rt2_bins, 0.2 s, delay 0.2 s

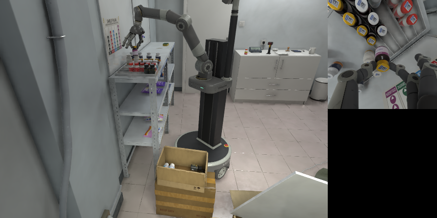R 454 -457 1282, 18 -14 -97, 98 4 18, 29, tips 0 -26 176, 30 95 176, 0 26 178, -30 95 175. Base. Camera 1325 1140 1577, -53 -72 -46, -80 60 -3

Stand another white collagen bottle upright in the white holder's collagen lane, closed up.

0 128 128 115 126 125 128 231 128 128 128 128 128 128 128 128 128 128 128 128 128 128 128
